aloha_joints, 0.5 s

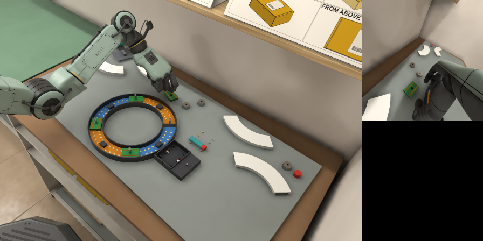R joints 29 44 74 -38 -104 79, 624 -440 830, 16 -8 -98, -48 -87 -1, 33, tips 21 20 133, 21 92 135, 8 52 89, -13 48 80. Torso joints 479. Base. Camera -176 -660 1510, 68 12 -72, 22 -97 5
[0.507, 0.770, 1.286, -0.657, -1.817, 1.384, 0.29, 0.021, 0.020, 0.133, 0.021, 0.092, 0.135, 0.008, 0.052, 0.089, -0.013, 0.048, 0.080, 0.479, 0.000, 0.000, 0.000]

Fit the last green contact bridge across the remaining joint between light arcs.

[0.505, 0.891, 1.014, -0.700, -1.785, 1.676, 0.29, 0.021, 0.020, 0.133, 0.021, 0.092, 0.135, 0.008, 0.052, 0.089, -0.013, 0.048, 0.080, 0.479, 0.000, 0.000, 0.000]
